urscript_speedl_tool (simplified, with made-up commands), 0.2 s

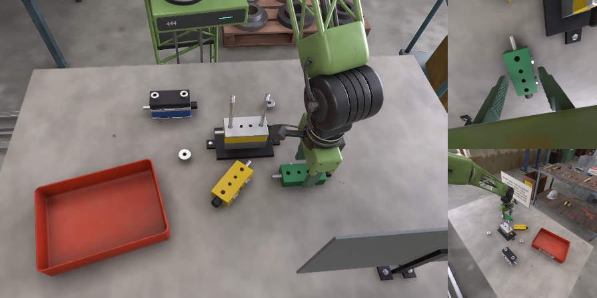R 194 608 329, 0 100 0, -9 0 100, 59. Base. Camera 638, 3 85 53, 100 -3 0

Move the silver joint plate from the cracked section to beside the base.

speedl(in_tool([-0.007, 0.040, -0.103, 0.01, 0.04, 0.00]), a=5)
rq_move(111)
set_base([0.000, 0.000, 0.00])
